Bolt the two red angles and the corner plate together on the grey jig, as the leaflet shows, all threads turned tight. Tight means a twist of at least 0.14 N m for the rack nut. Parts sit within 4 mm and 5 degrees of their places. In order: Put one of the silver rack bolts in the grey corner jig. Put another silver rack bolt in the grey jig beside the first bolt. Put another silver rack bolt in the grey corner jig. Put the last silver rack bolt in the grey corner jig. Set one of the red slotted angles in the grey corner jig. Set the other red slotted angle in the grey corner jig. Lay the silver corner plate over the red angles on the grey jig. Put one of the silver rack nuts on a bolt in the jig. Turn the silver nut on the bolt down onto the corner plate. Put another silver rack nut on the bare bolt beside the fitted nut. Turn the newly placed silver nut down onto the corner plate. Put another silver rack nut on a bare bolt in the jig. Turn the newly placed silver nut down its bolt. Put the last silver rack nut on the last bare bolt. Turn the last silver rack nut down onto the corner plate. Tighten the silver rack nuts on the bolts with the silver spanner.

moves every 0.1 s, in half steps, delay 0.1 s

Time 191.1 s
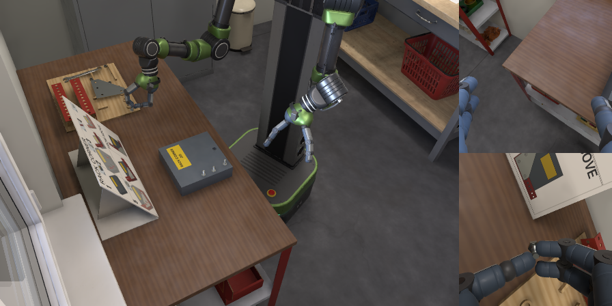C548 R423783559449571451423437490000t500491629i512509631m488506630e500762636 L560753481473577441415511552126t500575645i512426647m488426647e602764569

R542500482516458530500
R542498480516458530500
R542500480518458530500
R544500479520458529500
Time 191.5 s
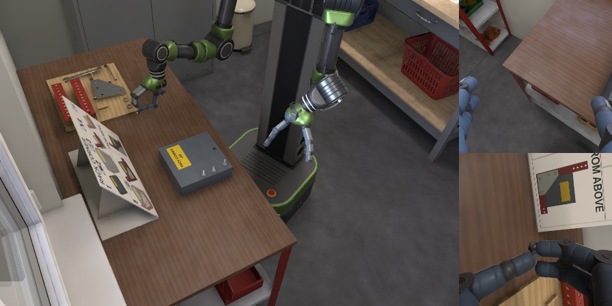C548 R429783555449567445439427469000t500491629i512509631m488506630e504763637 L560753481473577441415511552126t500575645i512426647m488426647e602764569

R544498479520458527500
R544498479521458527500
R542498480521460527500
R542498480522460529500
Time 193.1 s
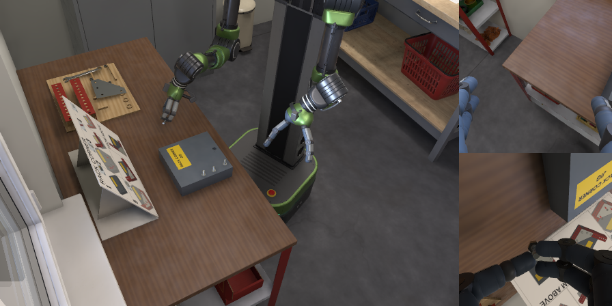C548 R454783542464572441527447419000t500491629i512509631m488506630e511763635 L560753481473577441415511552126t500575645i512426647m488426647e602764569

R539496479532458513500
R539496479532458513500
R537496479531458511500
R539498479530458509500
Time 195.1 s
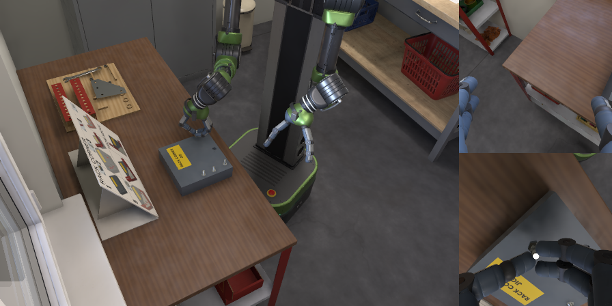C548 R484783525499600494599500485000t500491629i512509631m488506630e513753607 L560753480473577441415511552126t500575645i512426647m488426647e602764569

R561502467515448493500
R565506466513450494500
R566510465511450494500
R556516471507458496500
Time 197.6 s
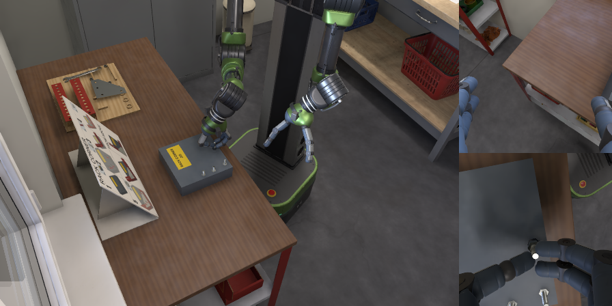C548 R502787515505600508591492540000t500491630i512508631m488506630e518751602 L560753480473577441415511552126t500575645i512426647m488426647e602764569

R501508502
R501508502
R499506503
R499506503
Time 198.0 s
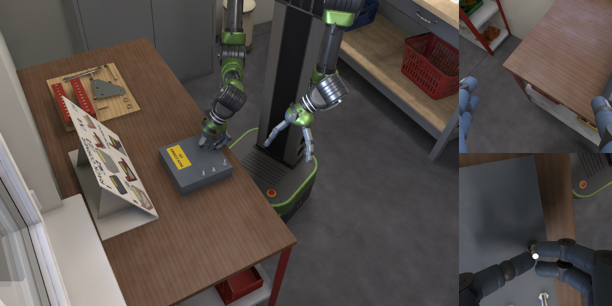C548 R502789515506600508591492540000t500491630i512508631m488506630e517751603 L560753480473577441415511552126t500575645i512426647m488426647e602764569

R499504503
R499504503
hold
hold
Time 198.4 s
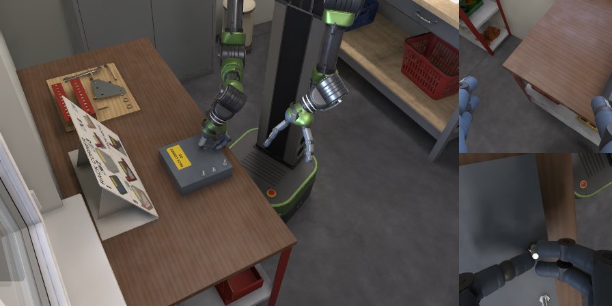C548 R502790515506600508591492540000t500491630i512508631m488506630e517751603 L560753480473577441415511552126t500575645i512426647m488426647e602764569

hold
hold
Ri500498499
Rt500499500i500499500
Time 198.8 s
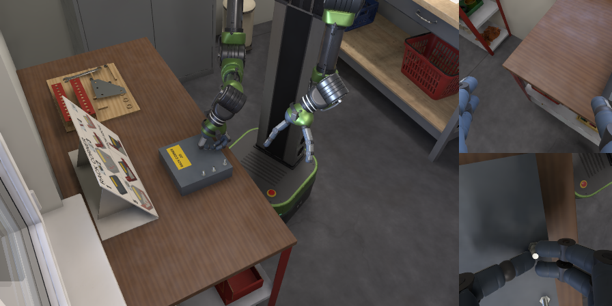C548 R502790515506600508591492540000t500491630i512508631m488506630e517751603 L560753480473577441415511552126t500575645i512426647m488426647e602764569

Rt500498500i500502500m500502500
Rt500497500i500503500m500503500
Rt500496500i500504500m500505500
Rt500495500i500506500m500507501
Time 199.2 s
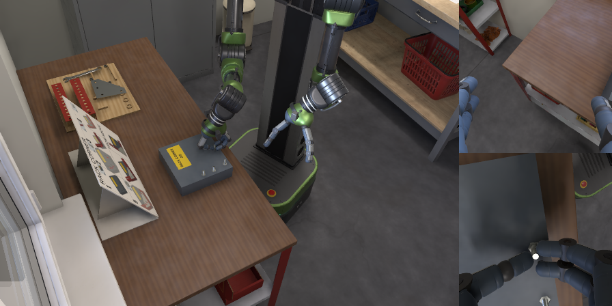C548 R502790515506600508591492540002t500489630i512510631m488508630e517751603 L560753480473577441415511552126t500575645i512426647m488426647e602764569

Ri500504500
Ri500502499
Rm500502500
hold
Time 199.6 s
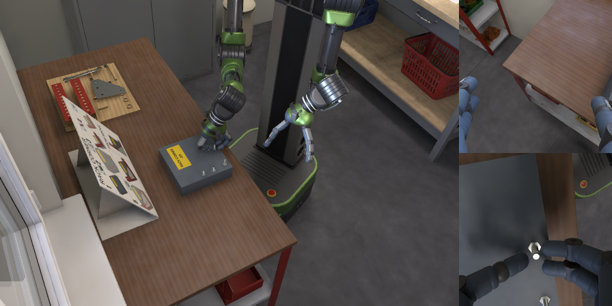C548 R502790515506600508591492540012t500484630i512515631m488514631e517751603 L560753480473577441415511552126t500575645i512426647m488426647e602764569

R501492502
R501482502
R501462502
R501444502
R501434502
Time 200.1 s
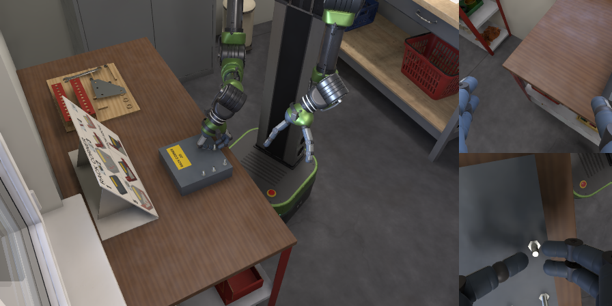C548 R502789515506600508591492540013t500484630i512515630m488515631e517751602 L560753480473577441415511552126t500575645i512426647m488426647e602764569

R499438504
R499454504
R499472504
R499486503
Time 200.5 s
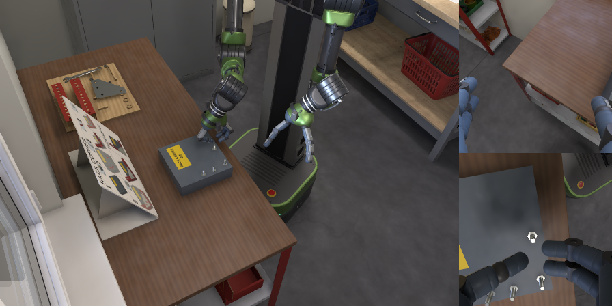C548 R502780515506600508591492540013t500484630i512515630m488515631e517749600 L560753480473577441415511552126t500575645i512426647m488426647e602764569

hold
hold
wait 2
Rt500493506i500507506m500507506
Rt500474516i500525516m500525516
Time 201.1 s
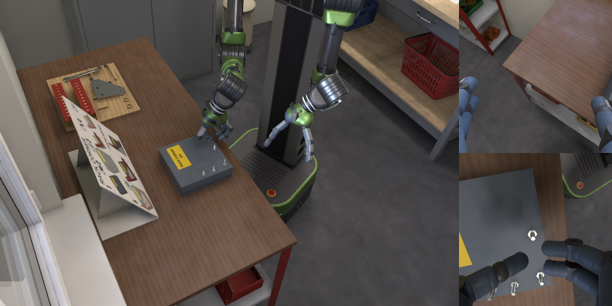C548 R502778515506600508591492540013t500484630i512515630m488515631e517749600 L560753480473577441415511552126t500575645i512426647m488426647e602764569

Rt500454517i500540517m500540517
Rt500453509i500546509m500546509
Ri500532502
Rt500484498
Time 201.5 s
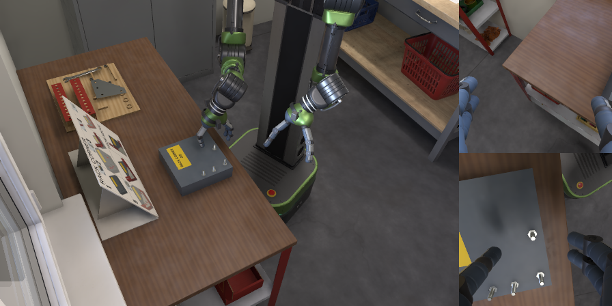C548 R502778515506600508591492540093t500442648i512553649m488553649e517749600 L560753480473577441415511552126t500575645i512426647m488426647e602764569

Rt500492498i500510498m500510498
hold
R497496503t500503499i500498499m500497499
R487492506496500501500t500511500i500489500m500489500
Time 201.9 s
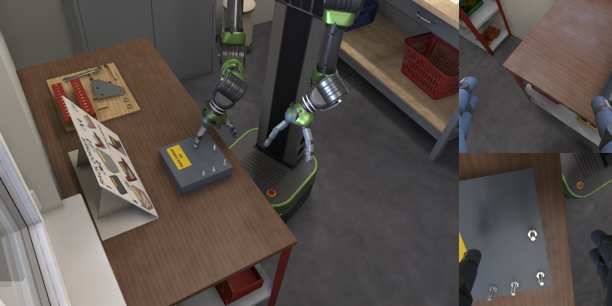C548 R502778515506600508591492540126t500426646i512572647m488572647e517749600 L560753480473577441415511552126t500575645i512426647m488426647e602764569

R470486510491500503500t500512500i500489500m500489500
R441484518480498509500t500511500i500489500m500489500
R414486526471498516500t500511500i500489500m500489500
R397492532463498521500t500511500i500489500m500489500
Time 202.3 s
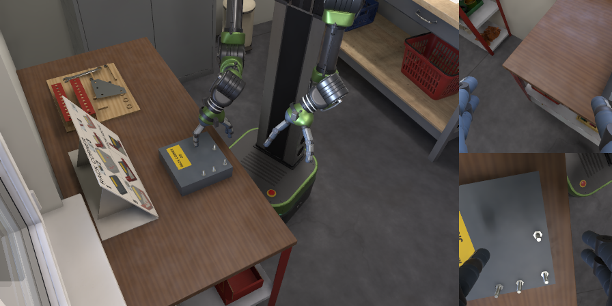C548 R500777515505600505591493540107t500437646i512561647m488561647e516750602 L560753480473577441415511552126t500575645i512426647m488426647e602764569

R391496532459500524500t500511500i500489500m500489500
R387498533456498525500t500511500i500489500m500489500
R383500534456498527500t500511500i500489500m500489500
R377500536457498529500t500511500i500489500m500489500
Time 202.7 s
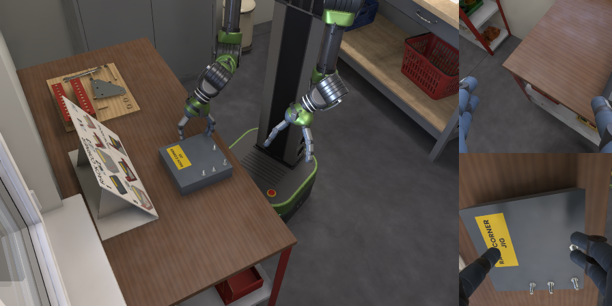C548 R482776519494599484590512541077t500452646i512547647m488546647e513757614 L560753481473577441415511552126t500575645i512426647m488426647e602764569

R371500536457500529500t500511500i500490500m500490500
R367502538459500528500t500503499i500497499m500497499
R371506536463500527500t500502500i500497500m500497500
R392512529471498520500t500503500i500498500m500498500
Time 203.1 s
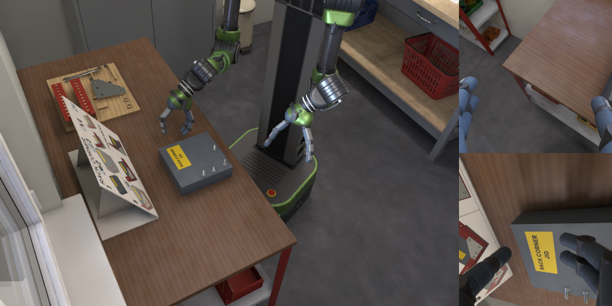C548 R463776524480591463587534536054t500463646i512536647m488535647e512762628 L560753481473577441415511552126t500575645i512426647m488426647e602764569

R421514522480500515500t500506500i500496500m500496500
R452512514488500508500t500502500i500499500m500499500
Ri500499500m500499500
R491504505497500503500
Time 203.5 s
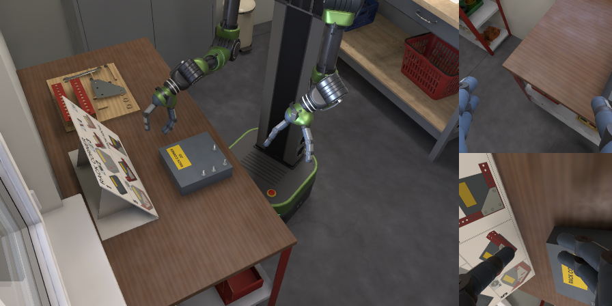C548 R448778527473583451583546531049t500467646i512533647m488533647e512763635 L560753481473577441415511552126t500575645i512426647m488426647e602764569

hold
hold
hold
hold
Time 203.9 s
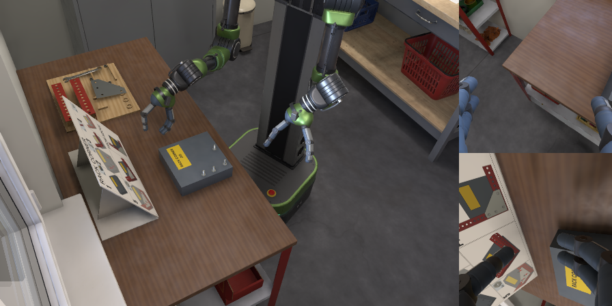C548 R447778527472582450583547531049t500466646i512533647m488533647e512763636 L560753481473577441415511552126t500575645i512426647m488426647e602764569

B497493500
B492481500
B486467500
B482456500
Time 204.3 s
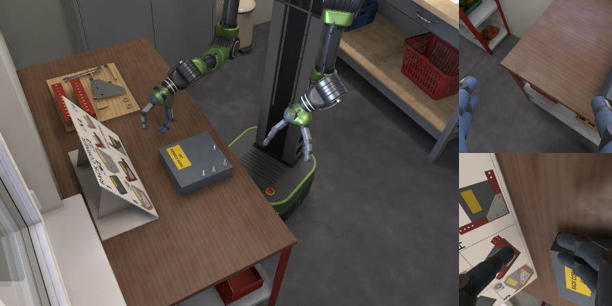C548 R445778530471582451582547531049t500466646i512533647m488533647e510763639 L558753483473577442415510552126t500575645i512426647m488426647e601764571

B478447500
B476441500
B475441500
B476444499
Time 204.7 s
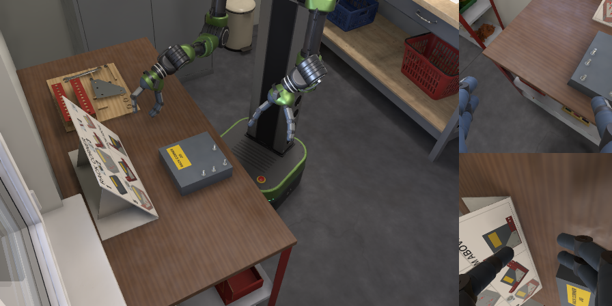C548 R435778550472582450583547531049t500466646i512533647m488533647e500763659 L548752503473577441416511552126t500575645i512426647m488426647e590764591

B479451499
B483460500
B488472500
B494486500
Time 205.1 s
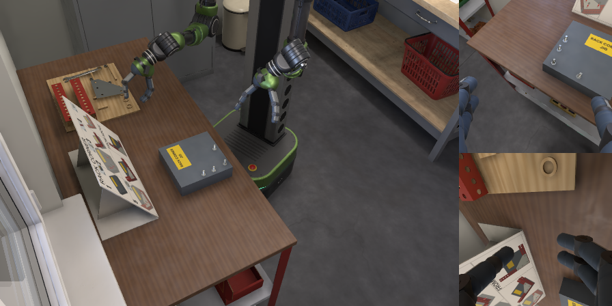C548 R423778571472582450583547531049t500466646i512533647m488533647e489763678 L536752525474576441416511552126t500575645i512426647m488426647e579764610

hold
hold
hold
hold
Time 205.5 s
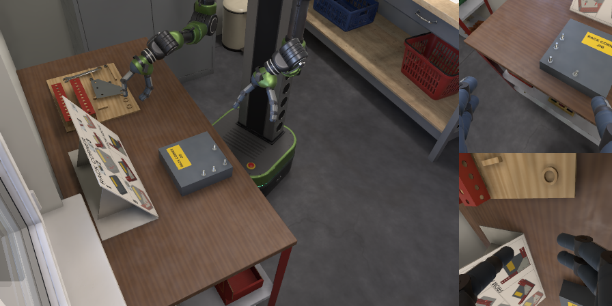C548 R422778572472582450583547531049t500466646i512533647m488533647e487763682 L535753526473577441415511552126t500575645i512426647m488426647e578764614

hold
hold
hold
hold
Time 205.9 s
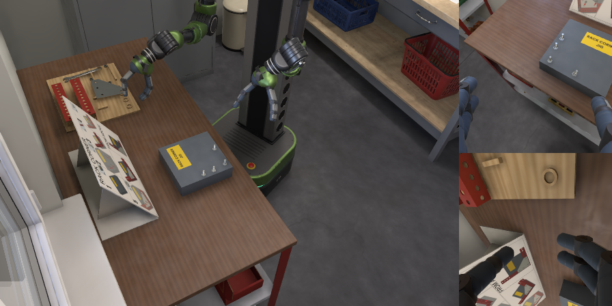C548 R422778573472582450583547531049t500466646i512533647m488533647e487763682 L535752526473577441416511552126t500575645i512426647m488426647e578764614

hold
hold
hold
hold
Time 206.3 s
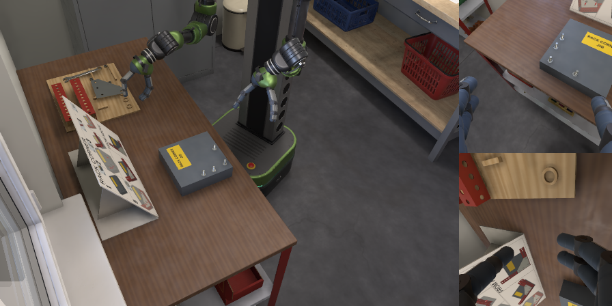C548 R422778572471582450583547531049t500466646i512533647m488533647e487763682 L535753526473577442416511552126t500575645i512426647m488426647e578764614

hold
R489492504502500499500
R471486508505500496500
R437482514513500494500
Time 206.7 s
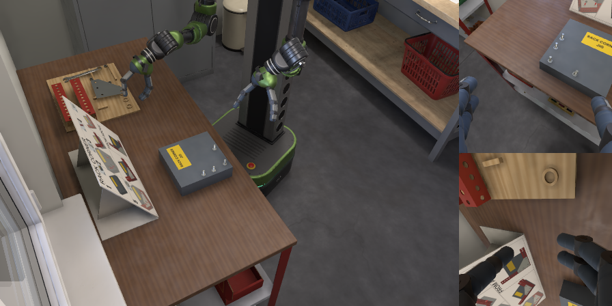C548 R422778573472582451583547531049t500466646i512533647m488533647e487763682 L535753526473577441416511552126t500575645i512426647m488426647e578764614

R406484523520500489500
R380488527527498487500
R366492529533498485500
R360494529538498481500
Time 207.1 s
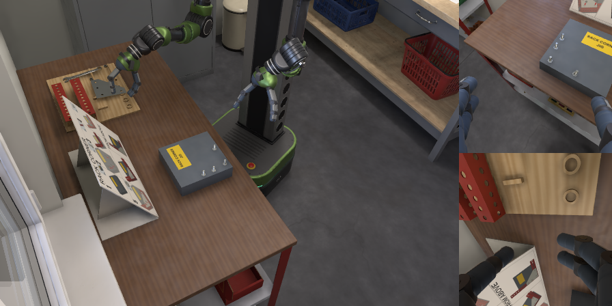C548 R408776575476588459585539535049t500466646i512533647m488533647e481761675 L535753526473577441416511552126t500575645i512426647m488426647e578764614

R360494529540498480500
R363494531541498478500
R366496529541498476500
R368502529540498474500
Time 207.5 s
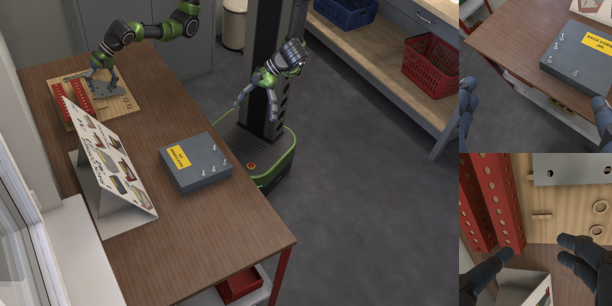C548 R387776580486597479588522543049t500466646i512533647m488533647e466754663 L535753526473577441416511552126t500575645i512426647m488426647e578764614

R376510526536498475500
R402520522530498482500
R434526518519498487500
R466522511
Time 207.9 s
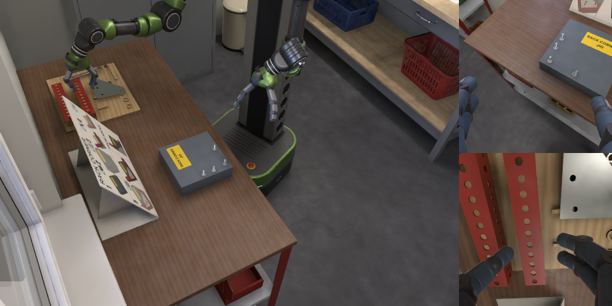C548 R371778583498600495589504546049t500466646i512533647m488533647e449740653 L535753526473577441416511552126t500575645i512426647m488426647e578764614

hold
R495504504502500499500
hold
R501498502
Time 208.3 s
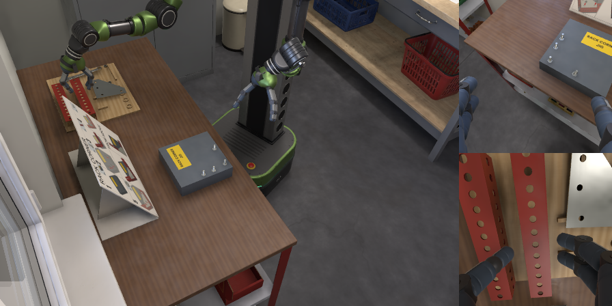C548 R367781584501600500588499547049t500466646i512533647m488533647e445736651 L535753526473577441416511552126t500575645i512426647m488426647e578764614

hold
R503500501
R503508501
R503520501501500502500
R503534501
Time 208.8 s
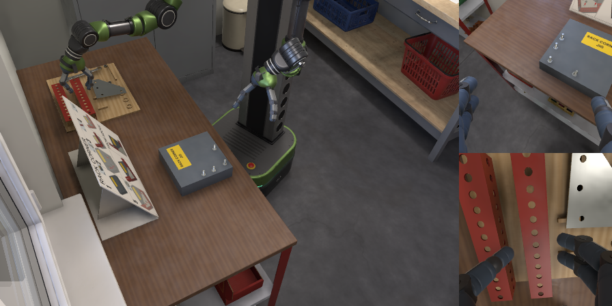C548 R366781584501600500589499547049t500466646i512533647m488533647e444736651 L535753526473577441416511552126t500575645i512426647m488426647e578764614

R503542501
R503542501
R501536502
R501526502
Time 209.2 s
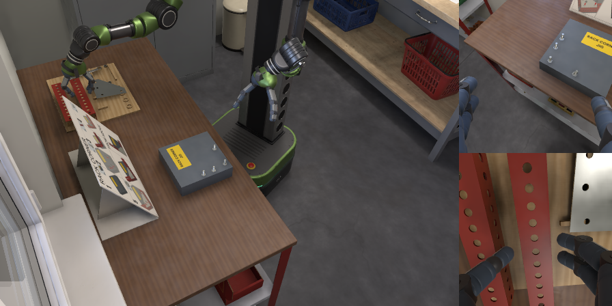C548 R367786584500600501589499547049t500466646i512533647m488533647e445736651 L535753526473577441416511552126t500575645i512426647m488426647e578764614

R501516502
hold
hold
hold
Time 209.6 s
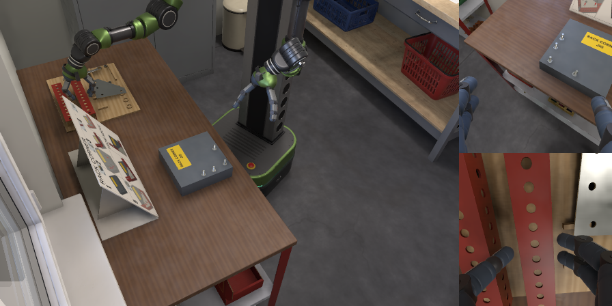C548 R366790584500600501589499547049t500466646i512533647m488533647e445737651 L535753526473577441416511552126t500575645i512426647m488426647e578764614

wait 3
R503498501
hold
hold
R503500503
hold
R503500503
hold
hold
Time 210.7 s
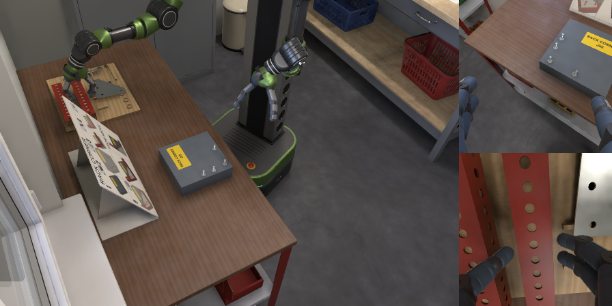C548 R367791584500600501589499547049t500466646i512533647m488533647e445737652 L535753526473577441416511552126t500575645i512426647m488426647e578764614

Rt500505500i500495500m500495500
hold
Rt500505500i500495500m500495500
Rt500506500i500495500m500495500
Rt500506500i500495500m500495500
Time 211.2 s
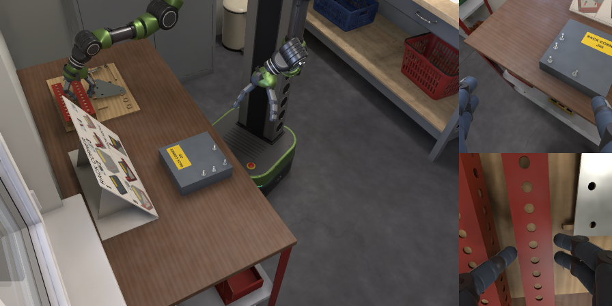C548 R367791584500600501589499547042t500470646i512529647m488529647e446737652 L535753526473577441416511552126t500575645i512426647m488426647e578764614

Rt500501500i500495500m500495500
Rt500505498i500497499m500497499
Rt500512496i500492498m500492498
Rt500520493i500487496m500487496
Rt500521492i500485495m500485495
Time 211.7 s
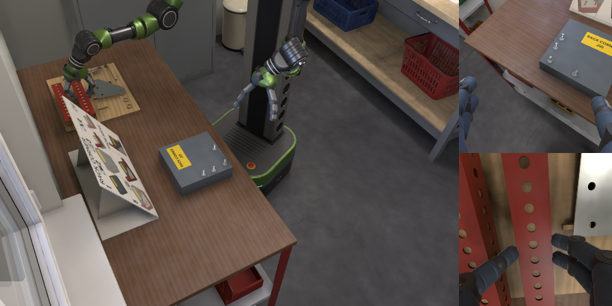C548 R367791584500600501589499547036t500472646i512526647m488526647e446737652 L535753526473577441416511552126t500575645i512426647m488426647e578764614

Rt500520493i500484495m500484495
Rt500519494
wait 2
R503496501
R503492501
R503486501
R503478503
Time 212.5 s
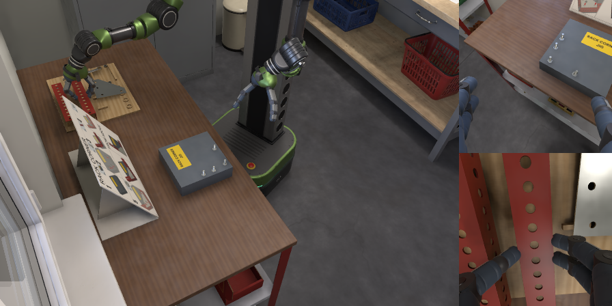C548 R367791584500600501589499547034t500475645i512526647m488526647e446737652 L535753526473577441416511552126t500575645i512426647m488426647e578764614

R505466503
R506458504
R506450504
R506450504
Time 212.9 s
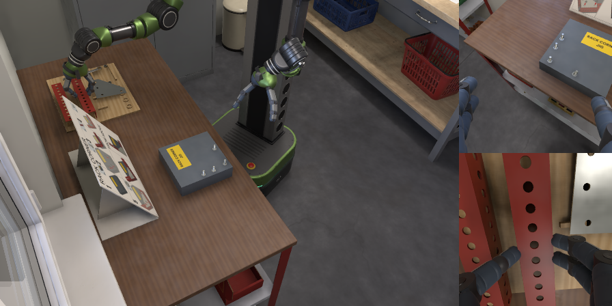C548 R367787585500600501589499547034t500475645i512526647m488526647e446737652 L535753526473577441416511552126t500575645i512426647m488426647e578764614

R503458503
R503468501
R503478501
hold
